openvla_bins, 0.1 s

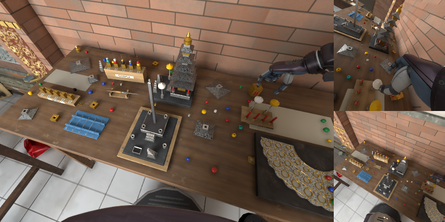R 346 -81 515, -11 64 76, -75 -56 36, 29, tips 13 11 104, 13 67 105, 5 37 62, -8 34 55, -18 33 50. Base. Head 7 56. Camera 1326, 0 -56 -83

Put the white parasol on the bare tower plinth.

129 131 131 126 129 131 90 128 128 128 128 128 128 128 128 128 128 128 128 128 128 128 128 128 128 128 128
